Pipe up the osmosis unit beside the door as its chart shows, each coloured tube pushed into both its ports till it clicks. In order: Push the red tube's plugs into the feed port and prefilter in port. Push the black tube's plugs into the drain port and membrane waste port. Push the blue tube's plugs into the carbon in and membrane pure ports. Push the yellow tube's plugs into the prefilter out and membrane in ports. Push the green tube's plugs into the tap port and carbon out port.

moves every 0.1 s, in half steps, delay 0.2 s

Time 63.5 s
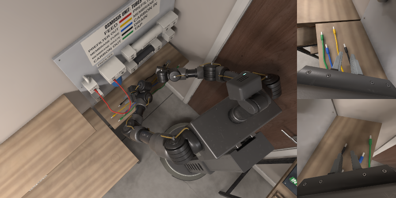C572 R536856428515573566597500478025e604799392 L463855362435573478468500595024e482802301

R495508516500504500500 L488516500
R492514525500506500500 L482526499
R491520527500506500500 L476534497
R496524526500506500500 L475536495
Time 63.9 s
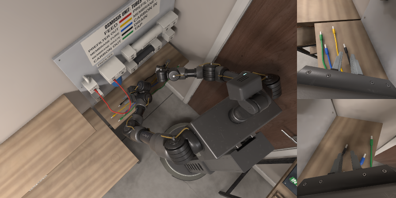C572 R536857430516573566597500476025e603798392 L462857362435573478468500595024e483802301

R499526521 L480532495
R502526517 L486522496
R504522514500500500500 L492514498
R502514508 L497506498499500502500
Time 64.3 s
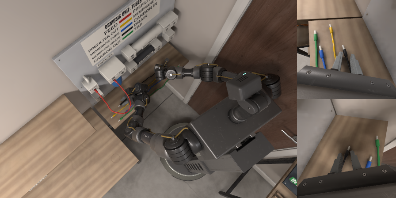C572 R535862435519573566596500473025e598797390 L457864361436573478468500595024e485804300

R501510505
hold
hold
R498508503500500500475
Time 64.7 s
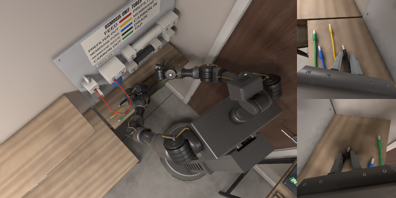C572 R535864437519573566596500473025e596796389 L457864361435573478468500595024e486804300

hold
hold
hold
hold
hold
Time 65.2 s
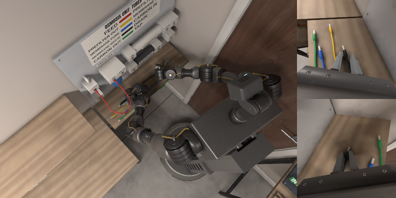C572 R535864437519573566596500473010e596796389 L457864361435573478468500595024e486804300

hold
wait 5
L495506501
L495506504
hold
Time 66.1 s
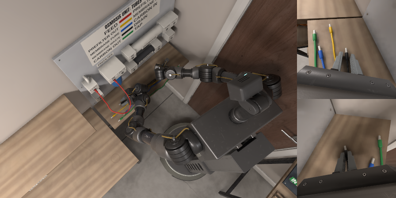C572 R535864437519573566596500473009e596796389 L457864361435573478468500595024e486804300

L494506503500500500476
hold
L494506503
hold
